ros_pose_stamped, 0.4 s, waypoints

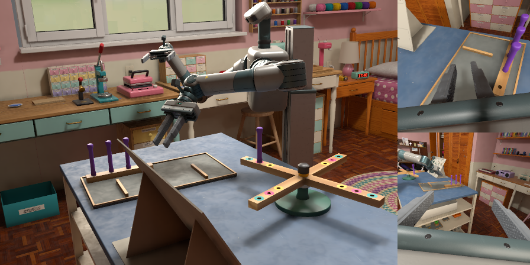R 617 -166 292, 13 99 -10, 99 -13 -5, 128. L 479 760 130, 43 70 -58, 85 -53 0, 32. Base. Camera 292 2027 548, 5 -95 -29, -100 -4 -4
right_pose: {position: {x: 0.6174, y: -0.1659, z: 0.2920}, orientation: {x: -0.571, y: -0.474, z: -0.491, w: 0.456}}
right_gripper: {position: 0.1280}
left_pose: {position: {x: 0.4786, y: 0.7604, z: 0.1297}, orientation: {x: -0.775, y: -0.432, z: -0.402, w: 0.225}}
left_gripper: {position: 0.0316}
base: {forward: 0.0000, left: 0.0000, turn_left: 0.000}

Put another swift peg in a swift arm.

right_pose: {position: {x: 0.6174, y: -0.1660, z: 0.2920}, orientation: {x: -0.571, y: -0.475, z: -0.492, w: 0.456}}
left_pose: {position: {x: 0.5817, y: 0.7109, z: 0.0883}, orientation: {x: -0.828, y: -0.317, z: -0.432, w: 0.165}}
base: {forward: -0.0001, left: 0.0000, turn_left: -0.001}
